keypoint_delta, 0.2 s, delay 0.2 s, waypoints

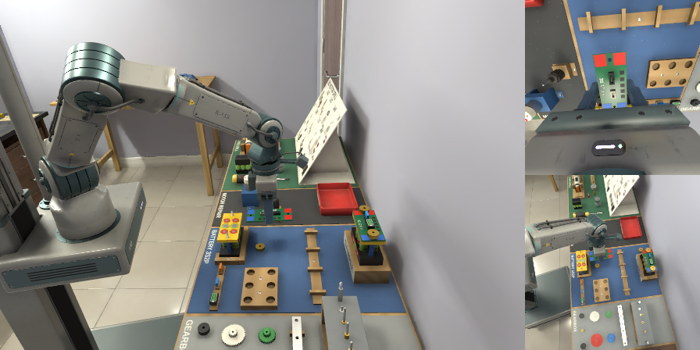R -15 514 749, 1 100 0, -3 0 -100, 51. Base. Camera 623, -3 48 88, 100 6 0

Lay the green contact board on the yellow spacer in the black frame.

R450500499456500481544500523 B500500500
